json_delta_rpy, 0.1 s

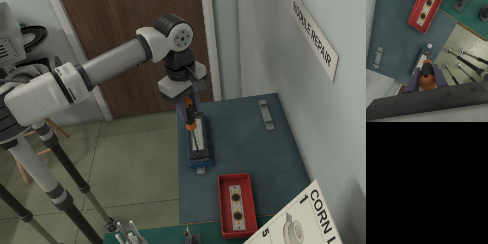R 547 -318 212, 0 -1 -100, -96 -28 0, 31. Camera 358 -880 759, 20 69 -70, 89 -43 -16

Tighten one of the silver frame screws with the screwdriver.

{"arm": {"position": {"x": 0.6, "y": 0.2, "z": 0.0}, "rotation": {"roll": -0.1, "pitch": 0.2, "yaw": -12.2}, "grip": 0.20}}
